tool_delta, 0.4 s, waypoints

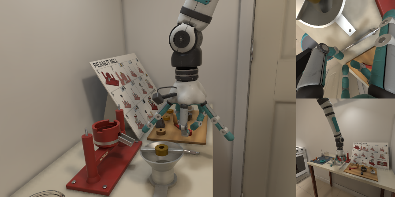R 96 252 542, 1 100 0, 33 0 94, 26, tips 0 -21 133, 113 -37 129, 12 17 132, -13 17 132, -110 -36 132. Base. Camera 320, -2 27 96, 100 6 0

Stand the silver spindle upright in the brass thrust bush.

R503500567500500500499t500500500i500501500m500500500r501500500l496499496
